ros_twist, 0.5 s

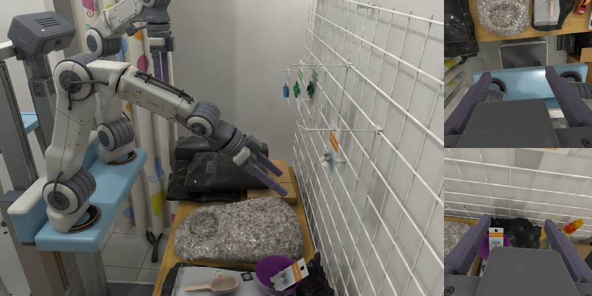R 839 -223 471, 75 2 -66, 3 -100 1, 80. L 506 41 633, 0 0 -100, 0 -100 0, 80. Camera 738 -932 918, -5 89 -45, 100 6 0

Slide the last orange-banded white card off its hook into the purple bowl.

right_twist: {linear: {x: 0.000, y: -0.041, z: 0.215}, angular: {x: 0.02, y: -0.42, z: -0.04}}
right_gripper: {position: 0.080}
left_twist: {linear: {x: 0.000, y: 0.000, z: 0.000}, angular: {x: 0.00, y: 0.00, z: 0.00}}
left_gripper: {position: 0.080}
